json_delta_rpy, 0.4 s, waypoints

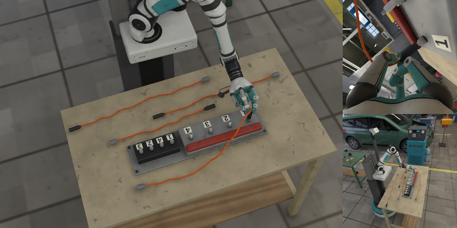R 548 325 912, 95 3 -30, -3 100 1, 13, tips 0 -6 146, -20 7 94, 11 19 149, -8 14 145, -36 -12 147. Base. Camera 1540 -232 2618, -53 11 -84, 28 96 -4

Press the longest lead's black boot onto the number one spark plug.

{"arm": {"position": {"x": 2.4, "y": 0.3, "z": -3.6}, "rotation": {"roll": 0.0, "pitch": 0.3, "yaw": 0.1}, "grip": 0.00, "thumb": {"thumb_x": 0.0, "thumb_y": 24.1, "thumb_z": -18.8}, "index": {"index_x": 0.0, "index_y": -0.1, "index_z": 0.5}, "middle": {"middle_x": -5.7, "middle_y": -11.6, "middle_z": -5.5}, "ring": {"ring_x": 7.6, "ring_y": -13.9, "ring_z": -8.1}, "little": {"little_x": -0.5, "little_y": 0.5, "little_z": -0.4}}, "base": {"forward": -0.5, "left": 0.0, "turn_left": 0.0}}
